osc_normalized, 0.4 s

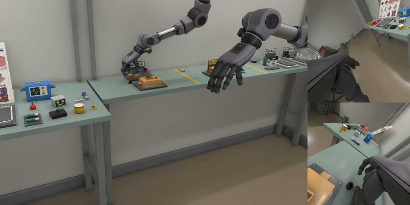R 448 -417 51, 0 1 -100, 100 0 0, 18, tips 16 24 108, 23 69 109, 5 44 74, -11 40 66, -27 38 60. L 435 380 272, 0 0 -100, -100 0 0, 96, tips 15 12 123, 26 -105 124, 5 -106 125, -16 -106 122, -40 -102 103. Base. Camera 1027 1029 587, -41 -81 -41, -90 44 3

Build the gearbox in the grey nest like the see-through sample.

[0.002, 0.002, -0.251, 0.000, 0.001, -0.013, 0.64, 0.000, 0.009, 0.003, 0.000, 0.000, 0.000, 0.000, 0.000, 0.000, 0.000, 0.000, 0.000, 0.000, 0.000, 0.000, 0.000, 0.000, 0.000, 0.000, 0.000, 0.000, -1.00, 0.000, 0.000, 0.000, 0.000, 0.000, 0.000, 0.000, 0.000, 0.000, 0.000, 0.000, 0.000, 0.000, 0.000, 0.000, 0.000, 0.000, 0.000]
